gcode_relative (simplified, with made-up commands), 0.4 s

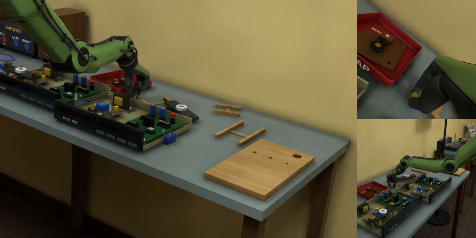R 675 -292 4, 0 0 -100, 95 -32 0, 1, tips 15 35 124, 16 59 125, 6 43 71, -10 40 63. Base. Camera -1126 -934 682, 90 24 -37, 29 -95 8

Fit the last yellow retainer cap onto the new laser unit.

G91 G1 X0.1 Y-0.5 Z27.4 A-0.3 B0.2 C0.6 S0.0
M100 (middle) 0.1 0.3 -3.6
M100 (ring) 0.0 0.1 -2.7
